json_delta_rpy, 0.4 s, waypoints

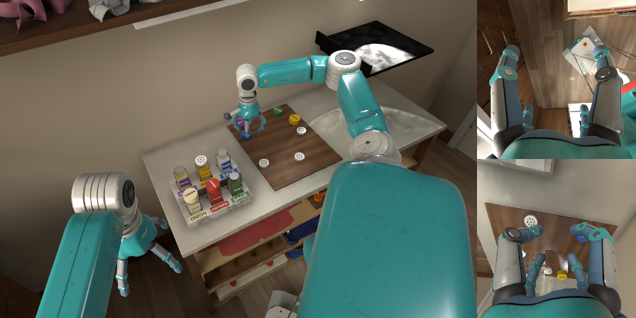R 448 -472 908, 0 -1 -100, 24 -97 0, 58, tips 0 -35 123, 36 0 123, 0 36 123, -36 0 123. L 445 126 1088, 0 0 -100, 0 -100 0, 126, tips 0 73 123, 73 0 123, 0 -73 123, -73 0 123. Base. Camera 153 285 1659, 28 -60 -75, -93 -36 -5

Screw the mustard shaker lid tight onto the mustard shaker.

{"right": {"position": {"x": -49.0, "y": -101.6, "z": -35.9}, "rotation": {"roll": 0.1, "pitch": 0.1, "yaw": -0.7}, "thumb": {"thumb_x": 0.0, "thumb_y": 0.3, "thumb_z": -0.4}, "index": {"index_x": 0.1, "index_y": 0.0, "index_z": -0.1}, "middle": {"middle_x": 0.0, "middle_y": 0.1, "middle_z": -0.1}, "ring": {"ring_x": -0.1, "ring_y": 0.0, "ring_z": -0.1}}, "left": {"position": {"x": 0.2, "y": 0.1, "z": -0.2}, "rotation": {"roll": 0.0, "pitch": -0.1, "yaw": 0.0}}, "base": {"forward": 0.1, "left": 0.0, "turn_left": 0.0}}
